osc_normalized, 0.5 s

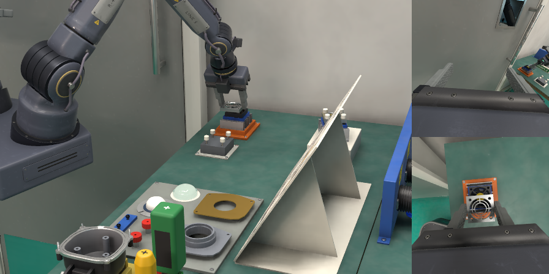R 548 -323 893, 41 14 -90, 34 -94 1, 55. L 253 287 1118, 94 -29 -19, -27 -96 9, 110. Base. Camera -812 -1452 1532, 68 62 -39, 66 -75 -2

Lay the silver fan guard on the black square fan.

[0.110, 0.041, -0.026, 0.000, 0.000, 0.000, 0.15, 0.000, 0.000, 0.000, 0.000, 0.000, 0.000, -1.00, 0.000, 0.000, 0.000]
